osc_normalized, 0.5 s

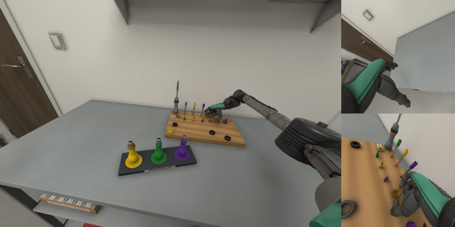R 625 -506 38, -4 13 -99, 96 28 0, 24, tips 17 20 106, 16 74 107, 7 43 74, -10 40 66, -22 39 59. L 507 329 287, 0 0 -100, -100 0 0, 96, tips 15 12 123, 21 -106 124, 4 -106 125, -13 -107 122, -28 -104 102. Base. Head -20 23. Camera 153 -32 436, 80 -32 -51, -35 -94 5

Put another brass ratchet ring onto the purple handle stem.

[0.000, 0.004, -0.073, 0.000, 0.000, 0.000, 0.50, 0.000, 0.000, 0.000, 0.000, 0.000, 0.000, 0.000, 0.000, 0.000, 0.000, 0.000, 0.000, 0.000, 0.000, 0.000, 0.000, 0.000, 0.000, 0.000, 0.000, 0.000, -1.00, 0.000, 0.000, 0.000, 0.000, 0.000, 0.000, 0.000, 0.000, 0.000, 0.000, 0.000, 0.000, 0.000, 0.000, 0.000, 0.000, 0.000, 0.000, 0.000, 0.000]
